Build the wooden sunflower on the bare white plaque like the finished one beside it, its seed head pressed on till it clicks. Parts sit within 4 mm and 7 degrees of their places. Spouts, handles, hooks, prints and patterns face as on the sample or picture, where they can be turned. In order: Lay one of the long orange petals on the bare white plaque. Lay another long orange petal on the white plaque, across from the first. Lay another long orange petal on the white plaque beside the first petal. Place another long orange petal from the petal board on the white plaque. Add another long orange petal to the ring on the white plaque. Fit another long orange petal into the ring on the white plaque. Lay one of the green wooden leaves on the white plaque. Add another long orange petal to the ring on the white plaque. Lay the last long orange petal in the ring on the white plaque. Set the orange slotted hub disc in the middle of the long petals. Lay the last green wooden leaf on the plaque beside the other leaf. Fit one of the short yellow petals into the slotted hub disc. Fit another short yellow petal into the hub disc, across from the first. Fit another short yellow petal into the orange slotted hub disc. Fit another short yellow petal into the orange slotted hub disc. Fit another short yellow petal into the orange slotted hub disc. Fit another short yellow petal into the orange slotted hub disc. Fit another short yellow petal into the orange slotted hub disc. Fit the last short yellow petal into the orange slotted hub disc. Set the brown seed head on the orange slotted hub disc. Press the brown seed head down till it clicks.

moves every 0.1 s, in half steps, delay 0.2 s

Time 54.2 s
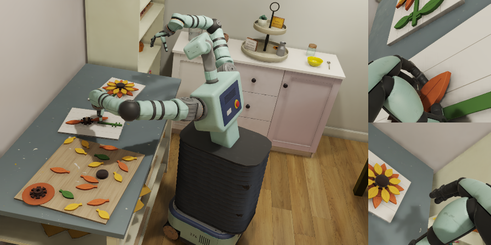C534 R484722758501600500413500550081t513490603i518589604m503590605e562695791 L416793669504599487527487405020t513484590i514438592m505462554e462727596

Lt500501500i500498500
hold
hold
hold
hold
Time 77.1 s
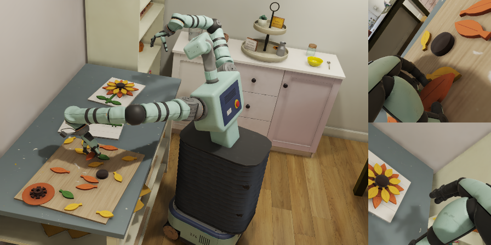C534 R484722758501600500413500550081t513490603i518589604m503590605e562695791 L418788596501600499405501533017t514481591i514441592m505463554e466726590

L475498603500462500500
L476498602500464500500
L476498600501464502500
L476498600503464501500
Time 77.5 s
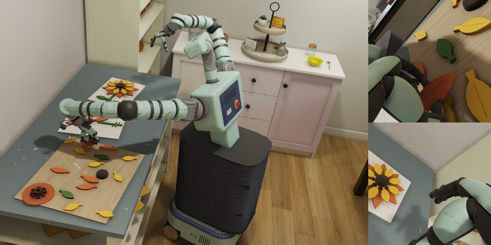C534 R484722758501600500413500550081t513490603i518589604m503590605e562695791 L412789619501600499400501504017t514481591i514441592m505463554e457730603

L476498600503464501500
L477498593501466502500
L482498578501472502500
L489502558501478502500
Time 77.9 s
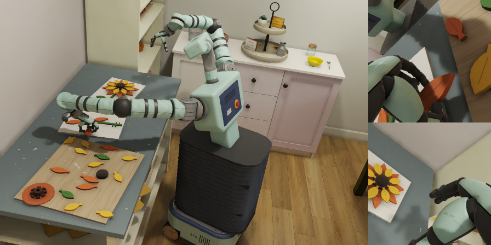C534 R484722758501600500413500550081t513490603i518589604m503590605e562695791 L406789638501600500402501481017t514481591i514441592m505463554e451736617

L493508537501486502500
L499508520501492502500t500499499i500504499
L503504507i500503499m500500501
L504498500m500500502
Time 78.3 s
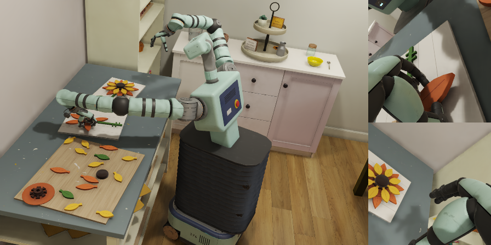C534 R484722758501600500413500550081t513490603i518589604m503590605e562695791 L404791648501600500405501469017t514481590i514441592m505463554e449740624

L506496500
hold
hold
hold
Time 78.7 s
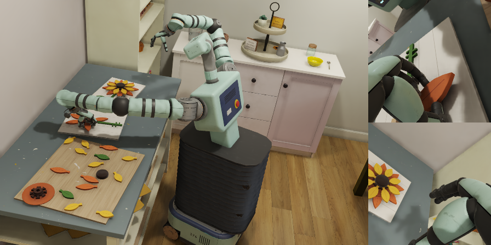C534 R484722758501600500413500550081t513490603i518589604m503590605e562695791 L403791648501600500405501469017t514481590i514441592m505463556e449740624

hold
L508496499
L510496498
hold
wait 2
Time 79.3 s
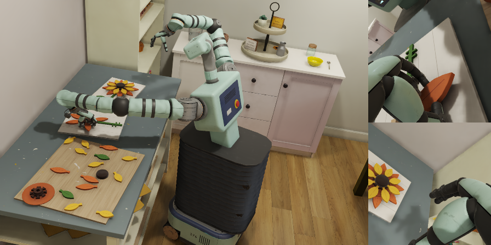C534 R484722758501600500413500550081t513490603i518589604m503590605e562695791 L404791647501600500405501469017t514481590i514441592m505463556e450740623

L505498502500498500500
L508500503
L510502503500498500500
L512504502
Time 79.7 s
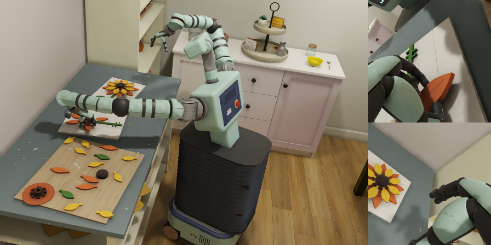C534 R484722758501600500413500550081t513490603i518589604m503590605e562695791 L404792648501600500405501468017t514481590i514441592m505463556e450740622

L509506501
L504506500
L504502500
L504500500
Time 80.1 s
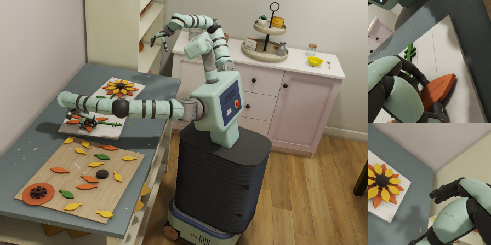C534 R484722758501600500413500550081t513490603i518589604m503590605e562695791 L405793648501600501405501467017t514481590i514441592m505463556e450741622

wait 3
Li500502499
Lt500501500i500501500
Li500499500
Lt500502500i500498500
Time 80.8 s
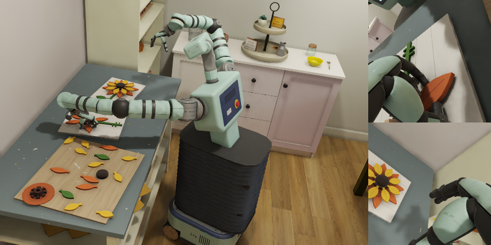C534 R484722758501600500413500550081t513490603i518589604m503590605e562695791 L405794648501600500405501467017t514482590i514440592m505463556e450741622

Lt500502500i500497500
Lt500503500i500497500
Lt499503500i499497500m500500502
Lm500501504
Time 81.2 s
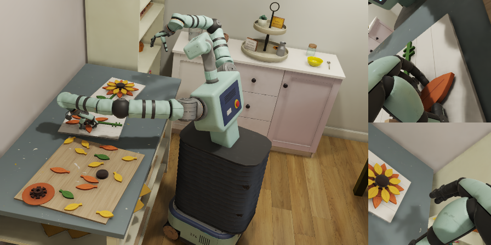C534 R484722758501600500413500550081t513490603i518589604m503590605e562695791 L405794648501600500405501467021t514484590i514438592m505463556e450741622

Lm500501504
Lm500500503
Lm500500502
Lm500500502
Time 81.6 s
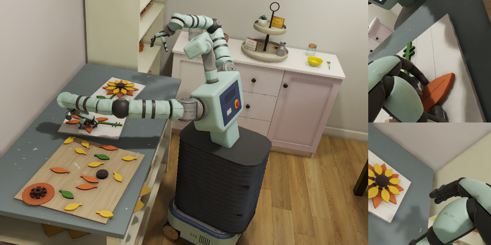C534 R484722758501600500413500550081t513490603i518589604m503590605e562695791 L405794648501600500405501467024t513486590i513435592m505464561e450741622

L504496500
hold
hold
hold
L507462501
